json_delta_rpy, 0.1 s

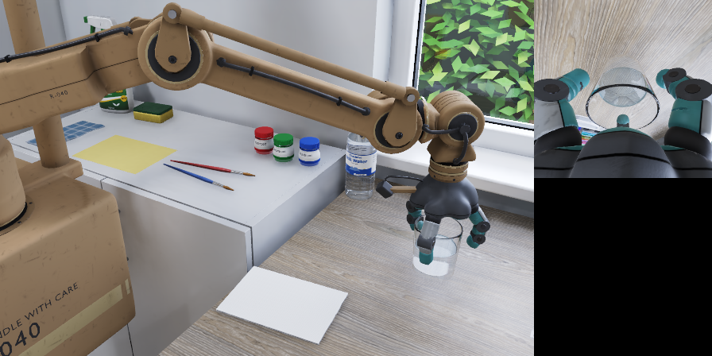R 651 451 819, 0 0 -100, 0 100 0, 94, tips 0 -58 120, 49 28 119, -50 29 119. Camera 872 -366 1353, -51 73 -46, 82 57 -3

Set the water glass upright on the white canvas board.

{"arm": {"position": {"x": 0.3, "y": 0.3, "z": -2.1}, "grip": 0.63, "thumb": {"thumb_x": 0.0, "thumb_y": 1.3, "thumb_z": 0.0}, "middle": {"middle_x": 1.9, "middle_y": -1.1, "middle_z": 0.0}}}
